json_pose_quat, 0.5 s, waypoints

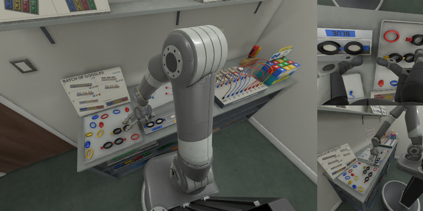R 438 149 892, -2 11 -99, -16 98 11, 34, tips 0 -30 158, 30 121 160, 0 27 161, -30 121 160. Base. Camera 14 139 1593, 61 -15 -78, -24 -97 0
{"arm": {"position": [0.438, 0.149, 0.892], "rotation": [0.006, 0.079, -0.995, -0.056], "gripper": 0.034, "thumb": [0.000, -0.030, 0.158], "index": [0.030, 0.121, 0.160], "middle": [0.000, 0.027, 0.161], "ring": [-0.030, 0.121, 0.160]}, "base": [0.000, 0.000, 0.000]}

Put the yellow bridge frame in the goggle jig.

{"arm": {"position": [0.446, 0.298, 0.879], "rotation": [0.006, 0.079, -0.995, -0.058], "thumb": [0.000, -0.031, 0.157], "index": [0.030, 0.123, 0.158], "middle": [0.000, 0.027, 0.160], "ring": [-0.030, 0.123, 0.158]}, "base": [0.000, 0.000, 0.001]}
